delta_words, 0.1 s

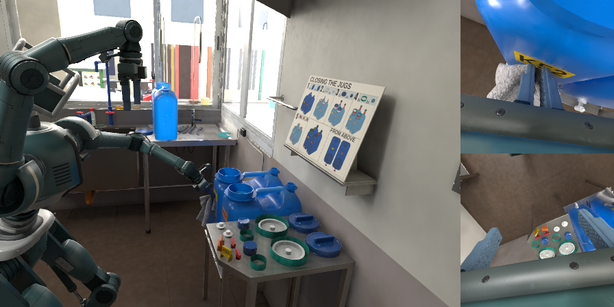R -297 166 934, 0 100 0, -5 0 100, 110. L -55 705 1414, 58 77 28, 43 1 -90, 9. Base. Camera 1482, 2 32 95, 100 -6 0

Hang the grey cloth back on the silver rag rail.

R right 0 L left 10 up 8 near 3 tipright 1 close 4 B500500500
